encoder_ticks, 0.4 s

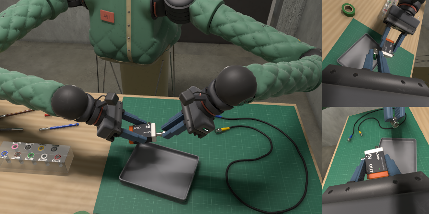R joints 84 17 -82 98 -62 49 -40, 670 281 96, -28 79 -55, 95 33 -1, 49. L joints 62 71 -44 111 -65 76 -23, 703 364 157, 17 -67 -72, -89 -42 17, 13. Torso joints 460. Camera 1205 494 725, -70 -21 -68, -28 96 0
3006,2245,1116,3162,1341,2604,1595,49,2754,2858,1545,3314,1310,2907,1781,13,460

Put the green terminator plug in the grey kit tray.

3086,2204,1017,3251,1206,2475,1835,39,2754,2857,1544,3314,1309,2907,1782,0,461
